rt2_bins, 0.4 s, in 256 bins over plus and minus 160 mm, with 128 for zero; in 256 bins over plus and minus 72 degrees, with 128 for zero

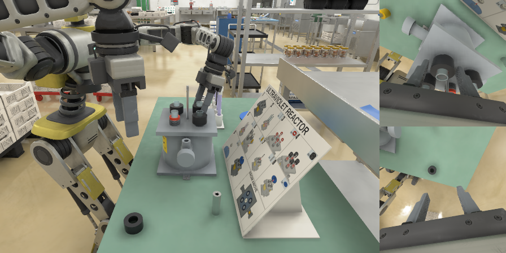R 420 -380 331, 0 0 -100, 71 -71 0, 58. L 446 52 196, -27 -20 -94, 59 -81 0, 57. Base. Camera 641 -725 523, -26 85 -45, 96 29 1

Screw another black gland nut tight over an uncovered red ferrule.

0 128 128 128 128 128 128 121 126 129 128 128 128 214 123 128 128 128
